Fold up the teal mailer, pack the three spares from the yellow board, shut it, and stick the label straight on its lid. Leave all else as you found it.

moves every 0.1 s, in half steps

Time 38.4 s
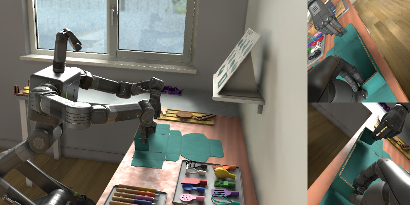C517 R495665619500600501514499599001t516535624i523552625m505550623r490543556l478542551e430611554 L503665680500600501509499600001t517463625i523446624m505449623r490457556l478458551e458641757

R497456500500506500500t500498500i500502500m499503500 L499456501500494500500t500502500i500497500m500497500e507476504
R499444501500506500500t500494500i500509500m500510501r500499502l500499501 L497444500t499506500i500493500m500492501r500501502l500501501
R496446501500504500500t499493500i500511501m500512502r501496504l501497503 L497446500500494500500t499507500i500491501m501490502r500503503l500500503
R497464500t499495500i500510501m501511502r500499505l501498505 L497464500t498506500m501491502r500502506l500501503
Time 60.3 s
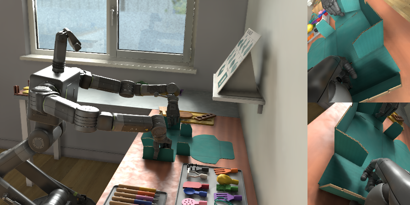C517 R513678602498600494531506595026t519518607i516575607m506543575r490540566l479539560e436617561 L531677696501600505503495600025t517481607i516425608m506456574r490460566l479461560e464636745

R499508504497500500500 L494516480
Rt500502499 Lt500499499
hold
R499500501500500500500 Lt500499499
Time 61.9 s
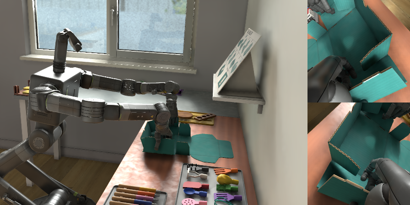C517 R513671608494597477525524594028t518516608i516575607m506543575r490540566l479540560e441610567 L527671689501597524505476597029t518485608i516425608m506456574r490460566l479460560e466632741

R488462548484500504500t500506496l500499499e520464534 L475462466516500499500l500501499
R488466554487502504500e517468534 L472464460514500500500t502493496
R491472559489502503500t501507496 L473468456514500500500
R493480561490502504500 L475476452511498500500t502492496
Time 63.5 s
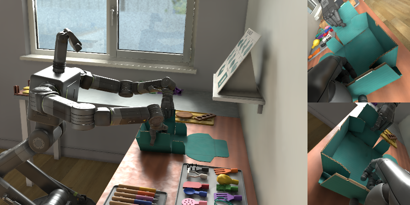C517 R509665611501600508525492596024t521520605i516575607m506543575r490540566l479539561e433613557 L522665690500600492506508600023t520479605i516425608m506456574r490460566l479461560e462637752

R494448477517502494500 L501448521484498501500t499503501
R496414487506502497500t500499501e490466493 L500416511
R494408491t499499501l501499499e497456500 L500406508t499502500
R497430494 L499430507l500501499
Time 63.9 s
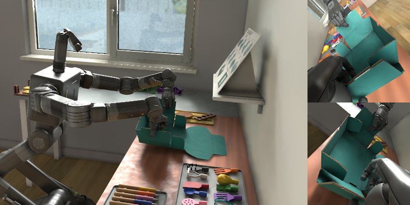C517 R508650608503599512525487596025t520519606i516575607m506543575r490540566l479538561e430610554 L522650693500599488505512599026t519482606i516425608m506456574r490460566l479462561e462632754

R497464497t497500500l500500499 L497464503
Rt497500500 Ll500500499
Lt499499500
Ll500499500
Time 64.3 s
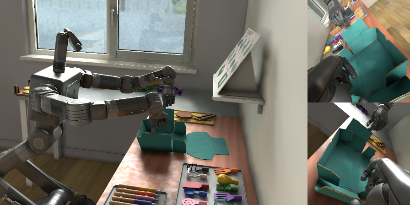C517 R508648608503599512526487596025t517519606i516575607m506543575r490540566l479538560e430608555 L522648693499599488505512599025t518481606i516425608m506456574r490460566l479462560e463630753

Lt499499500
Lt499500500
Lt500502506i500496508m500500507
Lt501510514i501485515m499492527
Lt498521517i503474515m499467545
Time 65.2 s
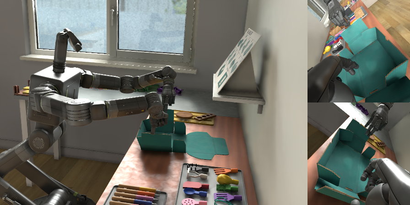C517 R508648608503599512526487596025t517519606i516575607m506543575r490540566l479538560e430608554 L522648693499599488505512599096t516511623i523395624m506401626r490460566l479461560e463630754

hold
hold
Rt500499503i500503505m500500503 Lm500498500
Rt501493512i501512514m499501518
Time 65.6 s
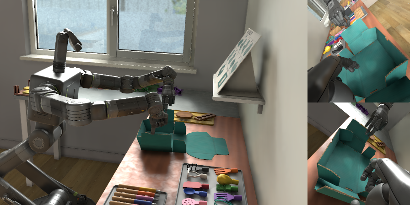C517 R508648608503599512526487596027t517518608i516577610m506543576r490540566l479538560e430608554 L522648693499599488505512599096t515512623i524395624m506394625r490460566l479461560e463630754

Rt500482517i503524516m499520540
Rt497474513i504527510m500550545
Rt498478506i506517503m501560532
Rt500486500i505507500
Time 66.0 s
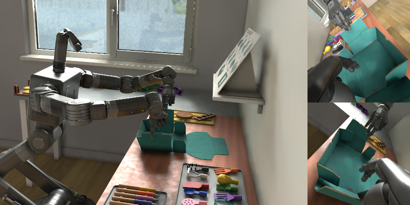C517 R508648608503599512526487596092t515492624i521605624m506594626r490540566l479538560e430608554 L522648693499599488505512599096t515512623i524395624m506394625r490460566l479461560e463630754

Rt500494499m501521501
hold
hold
R503492542499514501500t499504502i500495502 L511492492t500490501i500510501m500506500
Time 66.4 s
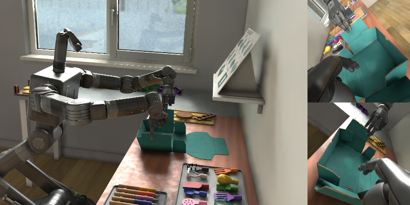C517 R508648608503599512526487596096t515488623i524606624m506606625r490540566l479538560e430608554 L522648693499599488505512599096t515512623i524395624m506394625r490460566l479461560e463630754

R507486581499530504500t500504501i500496501m500496500 L527486482t500485501i500515501m500511500
R508486599500546506500e511464517 L537484478501498496500t500485501i500515501m500512500
R508492588499558507500 L538490479503496492500t500488500i500512500m500512500
R505496582500564508500t500501500 L537492480503494489500t500487500i500512500m500512500
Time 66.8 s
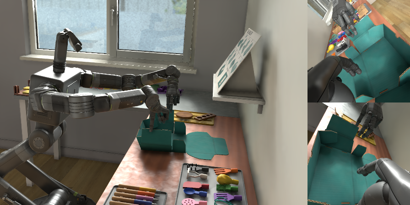C517 R510646624502599510551490585093t515492624i523598627m506602625r490540566l479538560e432602557 L529646689502599489504511599072t515496624i524411625m506406625r490460566l479461560e466626746

R505496582500568508500t500498500 L537494480504494487500t500486500i500512500m500512500
R505496582500568508500t500499500e519418557 L537498480503494486500t500487500i500512500m500512500
R507496581500568508500e526412578 L537504480504494487500t500490500i500512500m500512500
R507500581500568508500t501502500e529416595 L535512482503494489500t500491500i500511500m500512500
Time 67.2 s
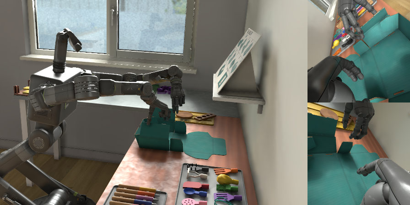C517 R512646641500600509587495550094t515491624i523597627m506602625r490540566l479538560e435587567 L538646685511599492501508600038t515479624i524428625m506423625r490460566l479461560e468623740

R505510576500568508500e529430603 L533518485503496492500t500492500i500505500m500512500
R507530569501568507500e532452606 L530526487t500498500i500504500m500505500
R504556561503564506500e539490596 L526530489500498497500t500497500m500505500
R503586548503558503500e549542570 L523536489t500497499i500504499m500501499r500500499l500500499
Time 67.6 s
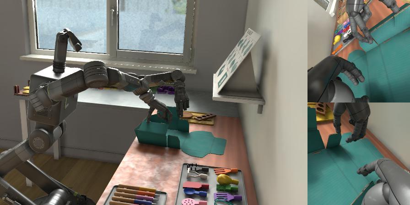C517 R513651653499600509599499514092t515493624i523597627m506602625r490540566l479538560e441577587 L543651682513599493499507600027t515475625i524433625m506431625r490460566l479461560e469621733

R503596534504550501500e552578541 L521534490t500499500i500501500m500502500
R498572516503532500500e537566520 L513522493t500496499i500502499m500502499
Re518538507 Lt500491498i499504499m500505499r500500498l500500498
Rt502510503 Lt499500500i500499500m500500501r500500501l500500501
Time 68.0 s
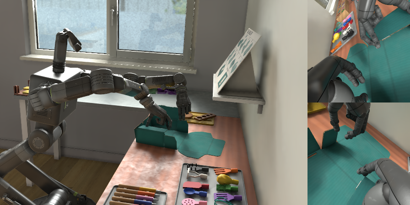C517 R514661658499599511600502491096t513485622i523597627m507602625r490540566l479538560e448586592 L546656681514599493499507600019t515470624i523436625m506435624r490460565l479461559e470620727

Rt503511504 Lt500503501m500499501r500500501
Rt503513504
R493528499t504514505
Rt504509503i501506498m500499500 Lt500501500
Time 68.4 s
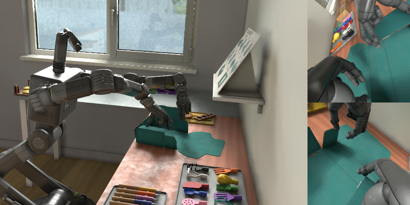C517 R514661658498599511600503491096t512486622i523597627m507602625r490540566l479538560e448586592 L546656681514599493499507600024t515473624i524434625m506434625r490460566l478461560e470620727

Rt503512504i500502500m500496501r500500499l500501498 L497496500
Rt503519505i500498500m500492500r500500497l501500497 L497496500
Rt502522505i500495501m500490500l501501497 L497496500
Rt503523506i500494501r500500497l501501497
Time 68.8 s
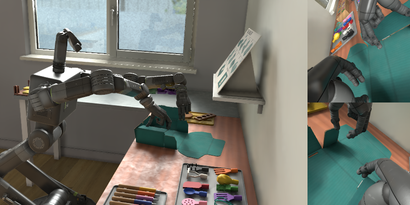C517 R513662658498599511600503491092t512488622i523595627m507595626r490540563l479539557e448587592 L546656681514599493499507600024t515473624i524434625m506434625r490460566l478461560e470620728

Rt503519505i500498500m499497500r500500497
Rt503514505i500501499m499501500l500500498
R497538508499508493500t503511504i500505499m499504500r500500497l500500498 L504504504500506500500
R496558535497520494500t503510503i500505499l500500498e525550540 L507512510500510500500
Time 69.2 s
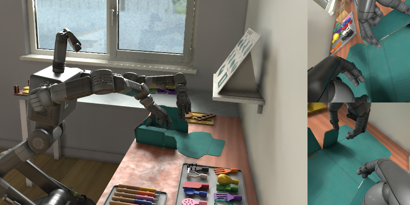C517 R514662659498599511599503488095t507486621i523596627m506596626r490540560l479540554e448587593 L547657682514599493501507600024t515473624i524434625m506434625r490460566l478461560e470619726

R493568552499526493500t506509503i500504499m500504500r499501499l500501499e529558558 L504510507500510500500
R500500500500500500500t511508504i500504499m500504500r500500503l500499502e500500500 L500500500500500500500e500500500
R499496490500494500500t521510508l500499503e494492486 Le500518525
Rt526509507
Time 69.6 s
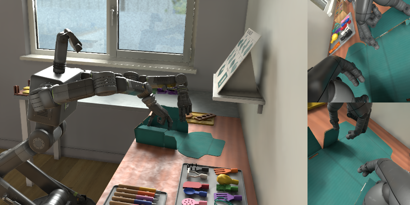C517 R515662660493599510599508486095t508490623i523601626m506600626r490540562l479539556e450589596 L548658682513599493502507600024t515473624i524434625m506434625r490460566l478461560e470617722

Rt517507503r500500502l500500502
Rt517508503r500500502
Rt511506501l500500502
R500490506501504496500t498499500r500500502
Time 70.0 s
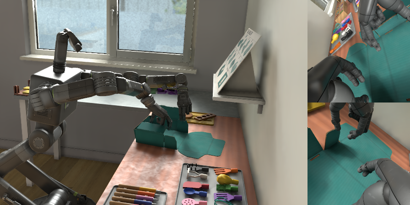C517 R514662662496599510599505485088t525498626i523601625m506601626r491540564l478539558e450589597 L548657682514599492502507600024t515473624i524434625m506434625r490460566l478461560e470616723

R501474521501508496500t491495499r499500503l500500502
R500472551501516493500t490495499
R500486579500528492500t494497499l501500501
R497522576499528490500e521540584 L493498501
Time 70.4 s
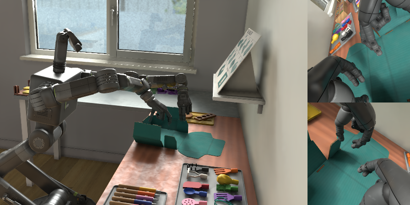C517 R515659673503599511596500472093t516493625i523601625m506601626r490540567l479539560e451588605 L548657682513599492502507600024t515473624i524434625m506434625r490460566l478461560e470616723

R495562549499522493500r500500499e527584550
R494568517501512496500e523586514
R497540503501506499500
hold
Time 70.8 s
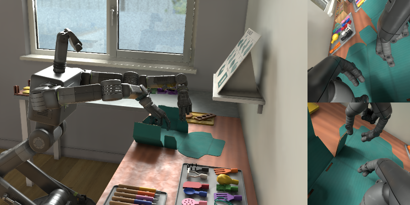C517 R515669677506599510594498465094t515492624i523601625m506601626r490540566l479539560e455601612 L548657682513599492502507600024t515473624i524434625m506434625r490460566l478461560e470617723

R496498499
hold
R497502494 L494498500
R493508479 L491488503
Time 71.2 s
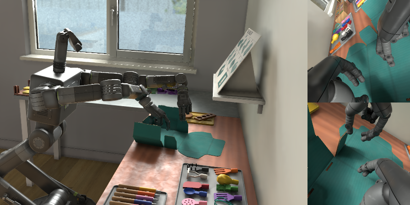C517 R515669677506599510594498465094t515492624i523601625m506601626r490540566l479539560e455601612 L547657683513599492502507600024t515473624i524434625m506434625r490460566l478461560e470617723

R486516463 L487478504
R480520455500498503500 L483472508
R478520455 L483472508
R480518455500498503500 L484474510
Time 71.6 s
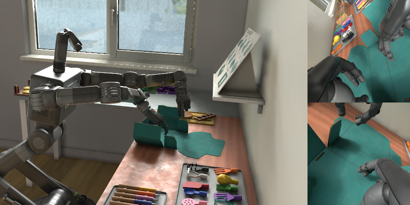C517 R511673669505599510594499466094t515492624i523601625m506601626r490540566l479539560e454602604 L545652684514599493502507600024t515473624i524434625m506434625r490460566l478461560e470618730

R482520459500498503500e495502463 L484474510
R487522473e497504480 L486474508
R494524489 L487472510
R497524497 L487472510
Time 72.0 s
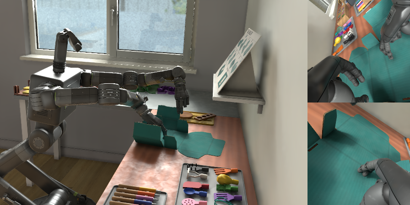C517 R510677664505599510594499466093t515492624i523601625m506600625r490540566l479539560e453602599 L543647686514599492502507600024t515473624i524434625m506434625r490460566l478461560e469619734

R496528496m500501500 L484474515497502500500
R496528484500494503500 L481480538489514503500
R496526470501490504500 L476486564479524504500
R495526460501488507500m499502502 L470486578473530504500
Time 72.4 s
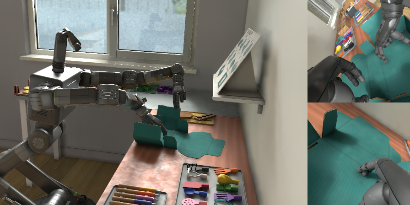C517 R510677662506599510596497471095t520490624i523601625m509599624r490540566l479539560e453603597 L539643695511598482512517598024t515473624i524434625m506434625r490460566l478461560e468619739

R493526453500488506500t495502500 L464490578472528506500
R493524450499488507500t493503500m497504503 L456494572469520505500
R493524448499488507500m495503503e489504460 L449504565469510505500
R495526449499490507500t492505501m494502503e487502462 L442514560466498505500
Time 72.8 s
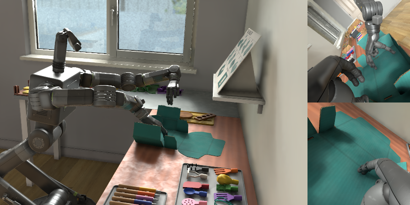C517 R509677656505599510598497480096t518490623i524601625m511603625r490540566l479539560e451602589 L530643708506592461523537590024t515473624i524434625m506434625r490460566l478461560e465625750

R493526450499490507500t493505501m492501502 L436522555465490507500
R493526450500490508500t492506501m492499502 L432526548465484510500
R493526453500490508500m491497502 L436532538467482510500
R493526462m493495502 L459556521473488507500
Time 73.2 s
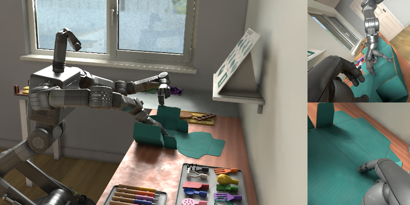C517 R509677649504599511599497488096t516491624i523601625m508608625r490540566l479539560e448601581 L518649717506581441511558581024t515473624i524434625m506434625r490460566l478461560e451644768

R494526475499500507500t493505501m492493502 L483582503479496504500
Rm494491502 L497598491483500503500e482548490
Rm494489502 L500592492486500503500
Rt493506501m494489502 L500558494
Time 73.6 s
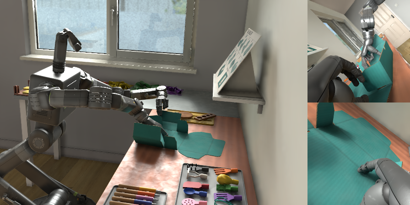C517 R509677648504599511599497489096t515491624i523601625m507607625r490540566l479539560e447602580 L517666716506574433509567574024t515473624i524434625m506434625r490460566l478461560e445654768

Rt493506501m494488501
Rm494487501
Rm495486501 L499498499
Rt494507501m497485502
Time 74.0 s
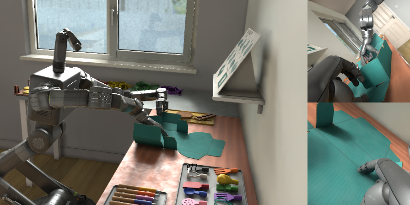C517 R509677648504599511599497488096t514491624i523601625m504606624r490540566l479539560e447602580 L517667716506574432509567574024t515473624i524434625m506434625r490460566l478461560e445655767

Rm498485502
Rt495508501m498484502
Rt495509501m499484502 L501500499
Rm501483502
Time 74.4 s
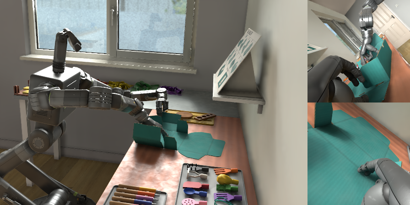C517 R509677647504599510599497487096t514490624i523601625m502605624r490540566l479539560e447601580 L517667716506574433509567574024t515473624i524434625m506434625r490460566l478461560e445655767

Rm502483502
Rt496510502m502482502 L500498497
Rm501482502
Li500499500m500499500
Rt497510502m501481502 L499482499t500503500i500497500m500497500
Rm502481502 L499456499
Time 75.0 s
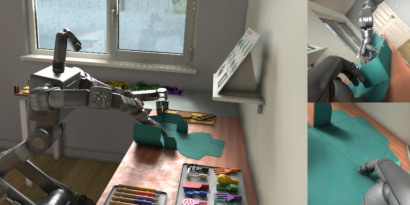C517 R510677647504599510599497487096t513491624i523601625m503604624r490540566l479539560e447601580 L517667716505574433509567574025t515473624i524433625m506433625r490460566l478461560e445655767

Rm502480502 L503434500501502499500
Rt498511502m502480502 L507426501506506500500
Rm503480502 L518430504511512500500
Rm503479502 L528440509518518499500
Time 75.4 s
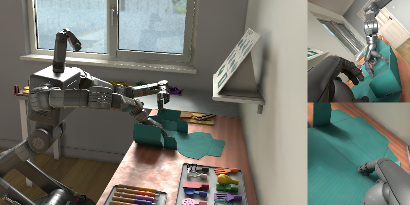C517 R510677647504599510599497487096t514491624i523601625m504604625r490540566l479539560e447601580 L518654717503576435512564576030t515476624i524431625m506431625r490460566l478461560e449648767

Rt498511502 L534450512525522497500
Rm503478502 L535456513527524499500
L525466509521520499500
Rt498511502 L513478504
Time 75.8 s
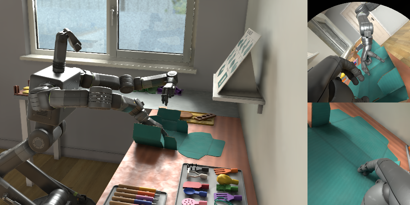C517 R510677646505599510599497486095t514492624i523601625m506602625r490540566l479539560e447601580 L525646720495585447525552582030t515476624i524431625m506431625r490460566l478461560e463628755

Rm502479501
Rt498511502m502479501
hold
Rt499511502 L499502501501498499500
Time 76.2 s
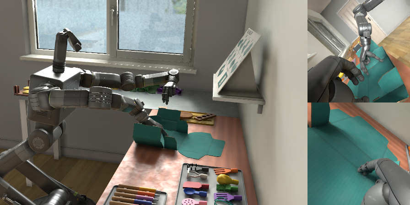C517 R510677646505599510599497486095t514492624i523601625m506602626r490540566l479539560e447601580 L525645720495586449526551582030t515476624i524431625m506431625r490460566l478461560e464626754

L498514516503488497500
Rm502478500 L497528531503474494500
L497538542501466493500
L497538540501466493500e440556573
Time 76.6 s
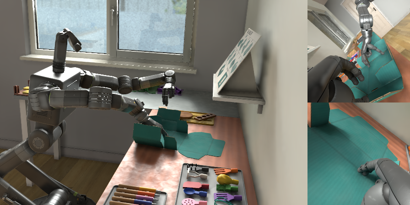C517 R510677646504599510599497486094t515492624i523601625m507602625r490540566l479539560e447601580 L525650725505587451516548586030t515476624i524431625m506431625r490460566l478461560e457635764

L498538527501472493500
L499542513503480494500
Rm500479500 L499540496501492496500
L499536482501502499500
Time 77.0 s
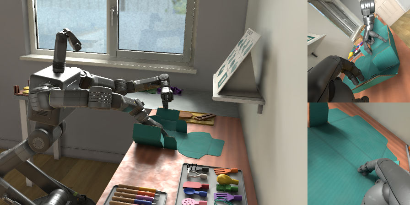C517 R510677646504599510599497486094t514492624i523601625m507601625r490540566l479539560e447601580 L526658729515587453505547588030t515476624i524431625m506431625r490460566l478461560e449642771

Rt500511502 L499534473500508500500
L499530473500510500500
Rm500480501 L497520483
Rt501511503
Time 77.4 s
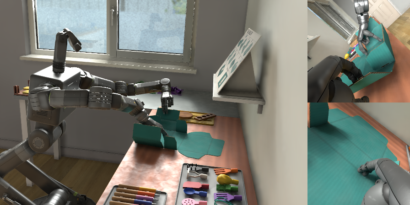C517 R510677646504599510599497487094t514492624i523601625m507601625r490540566l479539560e447601580 L525664724512587452510547588030t515476624i524431625m506431625r490460566l478461560e451644768

L499500499
hold
Rt501510502
hold
Rt501509502 Lt500497500i500502500m500503500
L497494497500498500500t500494500i500504500m500505500
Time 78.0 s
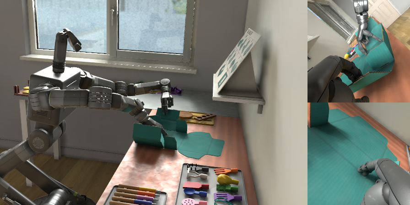C517 R510677646504599510599497487093t514493625i523601625m507601625r490540566l479539560e447601580 L525665724512587453510547588030t515476624i524431625m506431625r490460566l478461560e451645768

L496492496m500505500
Rt502509502 L496494496500498500500t500495500i500504500m500506500
Rm500481501 Lt500496500i500504500m500506500
Rt502508502 L500496497t500496500i500504500m500506499
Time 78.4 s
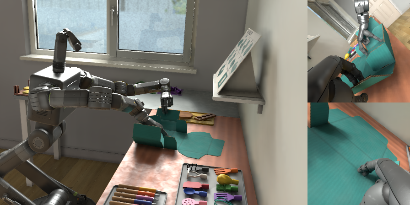C517 R510677646504599510599497487093t514493625i523601625m507601625r490540566l479539560e447601580 L525664724513587453509547588017t515469624i524436625m506437626r490460566l478461560e450645769

Lt500496500i500504500m500506499
Lt500496500i500504500m500506499
Rm499481501 Lt500496500i500504500m500505500
Lt500496500i500504500m500505500
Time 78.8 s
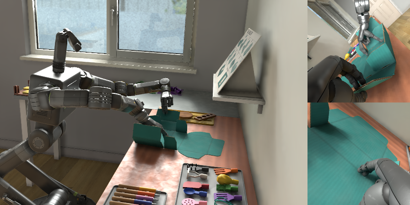C517 R510677646504599510599497487093t515493625i523601625m507601625r490540566l479539560e447601580 L525664724513587453509547588007t515464624i524441625m506444625r490460566l478461560e450645769

Rt502507501 Lt500496500i500504500m500505500
Lt500499500i500505500m500500499
Rt502506501 Lt500500499i500505500m500499499
Li500505500
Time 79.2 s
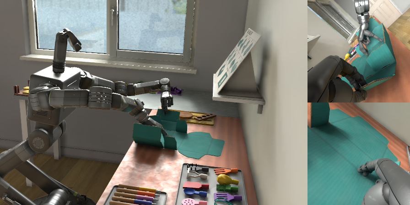C517 R510677646504599510599497487093t514493624i523601625m506601625r490540566l479539560e447601580 L525664724513587453509547588003t515463625i524446625m507444625r490460566l478461560e450645769

Rt503507502 Lt500492498i499502499m499506499r500500499l501500499
Rm500482501 L497498497t501483495i498504497m499509497r500500497l501500497
Lt502478492i498507496m499511495
L499498496r500500497
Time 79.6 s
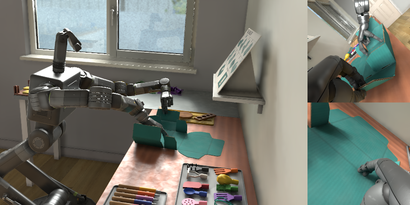C517 R510677646504599510599497487093t514493624i523601625m506601625r490540566l479539560e447601580 L525664724513587453509547588000t515461624i523448624m506446626r490460564l479461558e450645769

Rt503506501 Lm499511494r500500497l501500497
hold
Lr500500497
Rm500482501 Lr500500497l500500498
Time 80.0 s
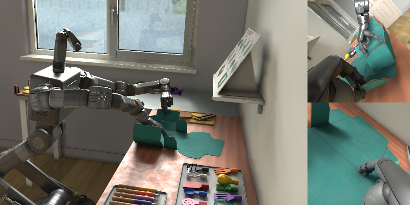C517 R510677646504599510599497488093t515493624i523601625m506601625r490540566l479539560e447601580 L525664723513587452509547588000t515461624i524448624m505446625r490460560l480461555e450645769

L497494491508504500500
Rt503506502 L494484477523510500500r500499497l500500498
L490476465535514499500
L489474458540514497500
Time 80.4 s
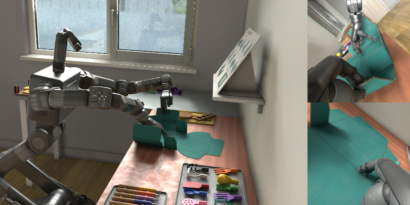C517 R510677646504599510599497487093t515493625i523601625m506601625r490540566l479539560e447601580 L524661720511594466515532594000t515460624i524448624m505446625r491459557l479461553e452642767

Rm500483501 L489480460540512497500t503482493m500511494r499499499l500499499
Rt503505501 L490486465541510496500
Rm500483501 L492492469541508493500
L492496472541506493500r500499499l500499499
